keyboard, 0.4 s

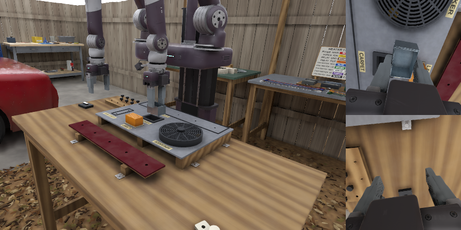R -351 280 1072, 0 100 0, -60 0 -80, 80. L -53 261 831, 0 100 -1, -69 -1 -73, 42. Base. Camera 413, 2 35 94, 100 -5 0

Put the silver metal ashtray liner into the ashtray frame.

L> a21 f21 w73 q1 x10
